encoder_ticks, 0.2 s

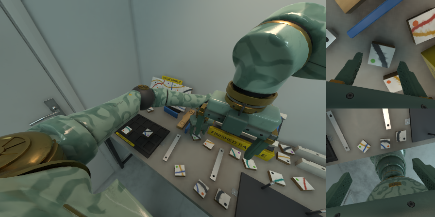R joints 124 9 -93 104 -95 103 -120, 347 24 308, 0 0 -100, 0 -100 0, 110. L joints 86 18 -97 65 -121 92 62, 564 120 47, -2 0 -100, 67 -74 -1, 64. Torso joints 360. Base. Head 36 39. Camera 128 50 547, 63 45 -63, 58 -81 0
3460,2156,989,3227,971,3223,682,110,3025,2251,943,2786,671,3097,2758,64,360,0,0,2048,2453,2493

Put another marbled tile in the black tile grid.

3460,2156,989,3228,971,3223,682,110,3025,2255,944,2790,668,3093,2761,64,360,0,0,2048,2453,2493
